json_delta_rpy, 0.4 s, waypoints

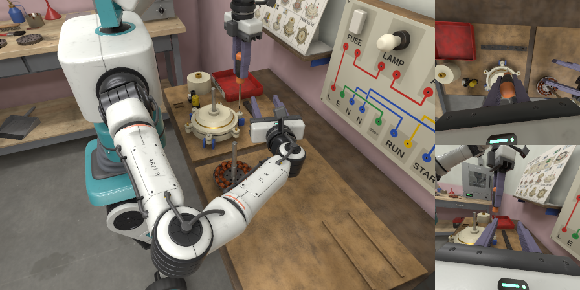R 425 -175 209, 28 96 -6, 96 -28 1, 55. L 410 -37 242, 0 0 -100, 16 -99 0, 29. Base. Camera 68 -761 649, 25 70 -67, 94 -35 -2

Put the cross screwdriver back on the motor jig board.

{"right": {"position": {"x": 5.6, "y": 19.3, "z": -1.6}}, "left": {"position": {"x": 42.8, "y": 19.3, "z": -10.4}, "rotation": {"roll": -0.4, "pitch": -0.1, "yaw": -16.6}, "grip": 0.00}, "base": {"forward": -0.1, "left": 0.0, "turn_left": 0.0}}
